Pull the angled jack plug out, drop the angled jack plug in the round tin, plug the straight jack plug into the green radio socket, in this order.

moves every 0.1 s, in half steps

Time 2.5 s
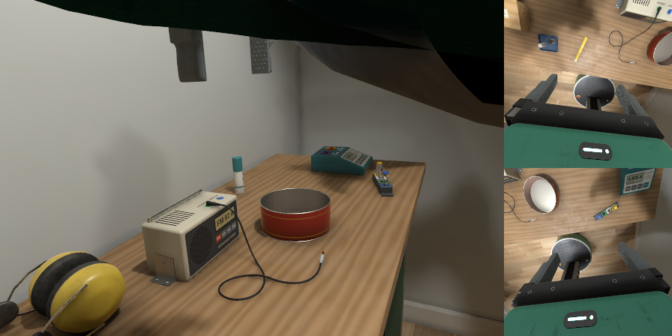C517 R568490449500600500547500588110e649474474 L493505339501600500547499588110e505489254

R502498498 L502498498500500500460
L498506510500500500460e498492508
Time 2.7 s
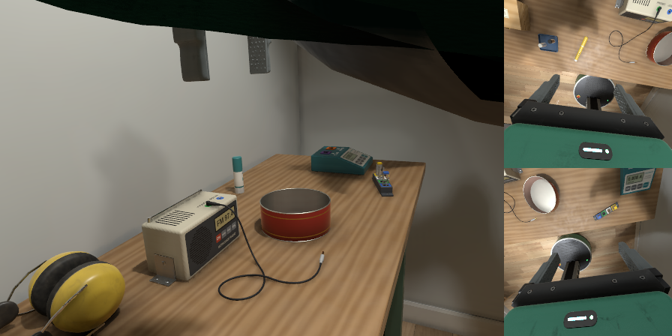C517 R568490449500600500547500588110e649474474 L493505340501600500547499588091e505489255

L494516529502500502460e497484516
L487528554502500502460e495474534
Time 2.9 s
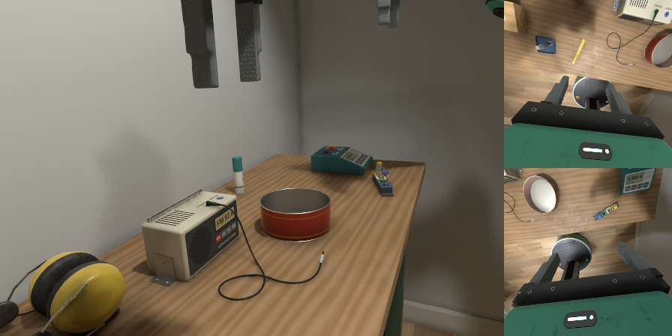C517 R568490449500600500547500588110e649474474 L492508344500600501547499588059e505487256

L483536574503502505460e494460550
L478542585503502505500e496464558
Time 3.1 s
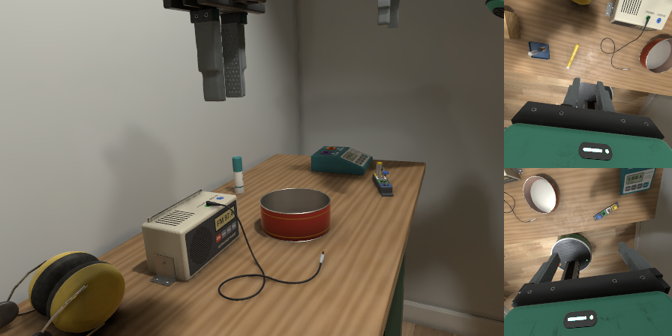C517 R568490449501600500547500588110e649474474 L489512353498600501547500588030e504483261

L475546589503500505500
L475548591505500507500
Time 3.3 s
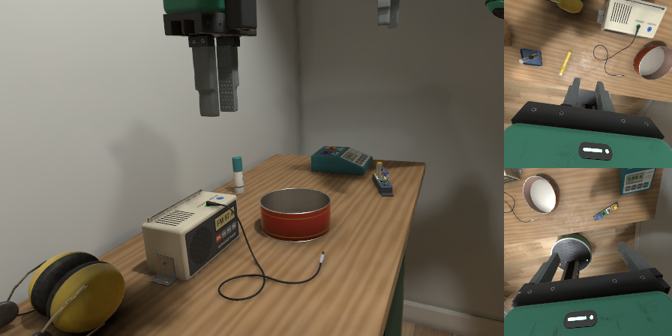C517 R568490449500600500547500588110e649474474 L487517362497600502547500588030e504481268

L477548591
L477546591505502507500
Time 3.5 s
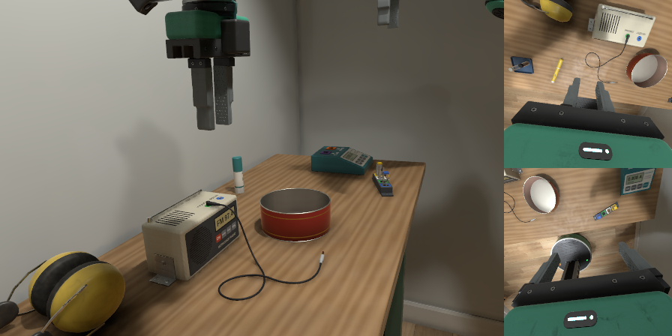C517 R568490449501600500547500588110e649474474 L484523372495600503547500588030e505483277

L475548591505502507500
R501498496 L475548591505500507500
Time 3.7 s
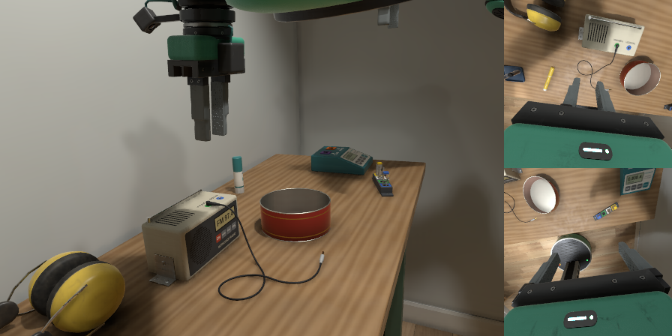C517 R568490450500600500547500588110e649474474 L481528382493600504548500588030e506485286

L475548593505500507500
L478550587
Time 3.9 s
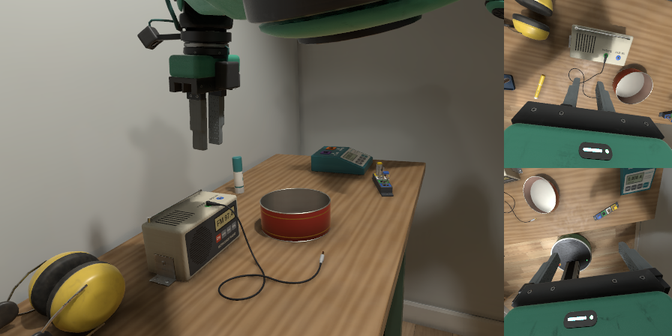C517 R568490449500600500547500588110e649474474 L479533392491599505548500588030e509486296

L479556579503502505500
L483562564503500505500
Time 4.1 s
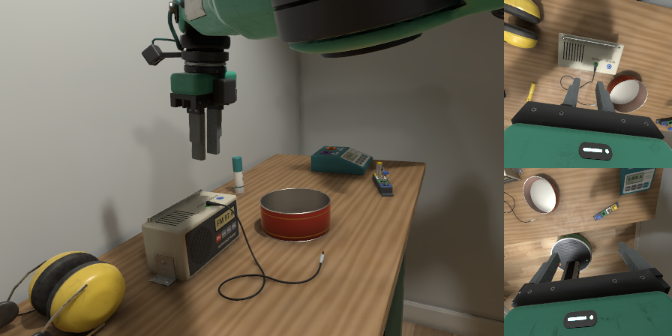C517 R568490450500600500547500588110e649474474 L476540400490599506548500587030e514488306

L488568547503500505500
L495564525
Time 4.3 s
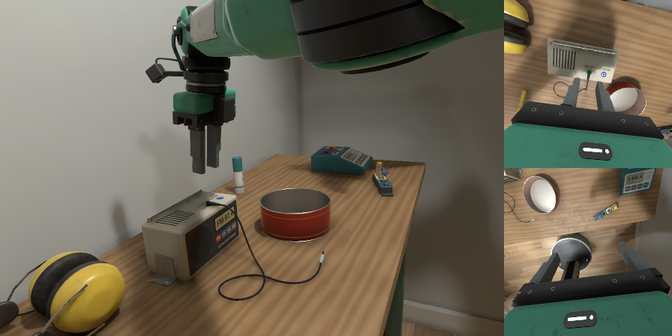C517 R568490450500600500547500588110e649474474 L475547405489599506548500588030e517491313

L498552510
L500532502
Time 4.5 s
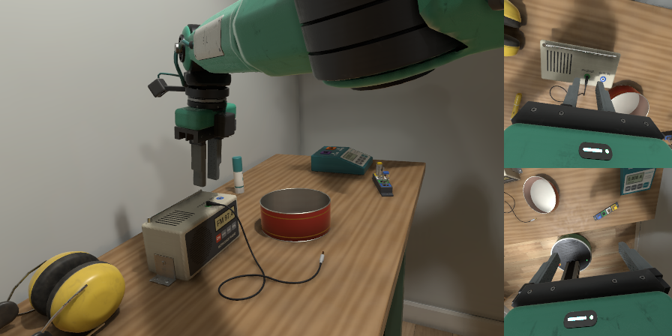C517 R568490449500600500547500588110e648474474 L475552406488599506548500588030e519494315

hold
L503502496
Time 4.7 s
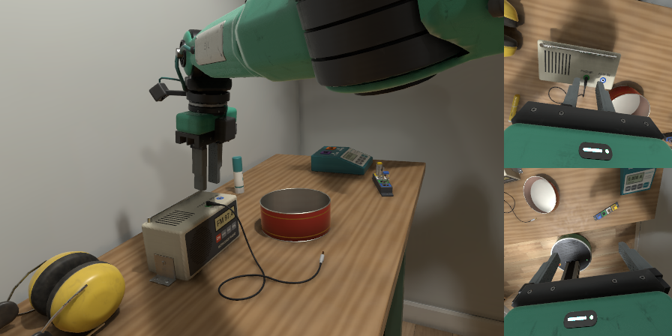C517 R568490449500600500547500588110e648474474 L475553406488599506548500587030e520494316

hold
L501498496
hold
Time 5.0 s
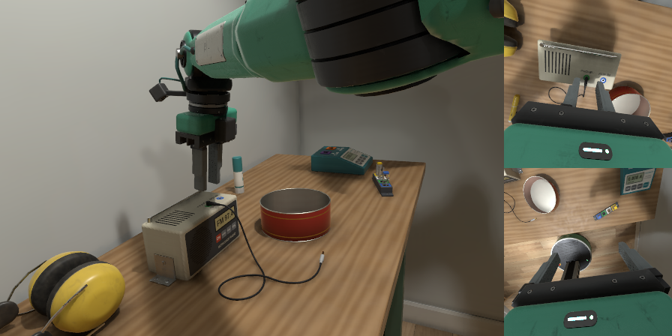C517 R568490449500600500547500588110e649474474 L475553406488599506548500588030e520495316

L501502496
L501518494
